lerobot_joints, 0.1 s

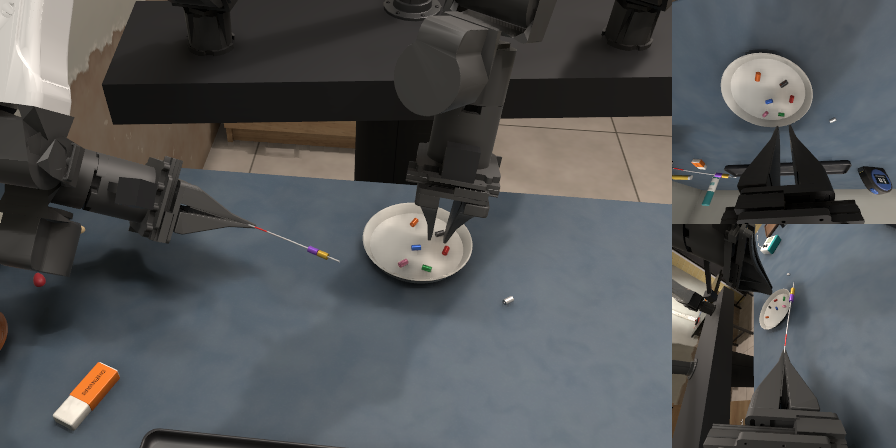R joints -14 49 88 78 37 103, 443 -228 71, -15 86 -49, 64 -30 -71, 0. L joints 41 44 71 43 97 27, 441 -29 53, 35 -14 -93, 23 97 -6, 13. Camera 913 -154 525, -72 3 -70, 3 100 1
{"right_j1.pos": -13.8, "right_j2.pos": 49.2, "right_j3.pos": 88.1, "right_j4.pos": 78.3, "right_j5.pos": 37.2, "right_j6.pos": 103.0, "right_grip.pos": 0, "left_j1.pos": 41.0, "left_j2.pos": 44.3, "left_j3.pos": 71.5, "left_j4.pos": 43.0, "left_j5.pos": 97.0, "left_j6.pos": 27.0, "left_grip.pos": 17}

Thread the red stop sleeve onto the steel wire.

{"right_j1.pos": -13.8, "right_j2.pos": 49.2, "right_j3.pos": 88.1, "right_j4.pos": 78.3, "right_j5.pos": 37.2, "right_j6.pos": 103.0, "right_grip.pos": 0, "left_j1.pos": 40.5, "left_j2.pos": 45.8, "left_j3.pos": 71.5, "left_j4.pos": 46.1, "left_j5.pos": 95.4, "left_j6.pos": 19.1, "left_grip.pos": 17}
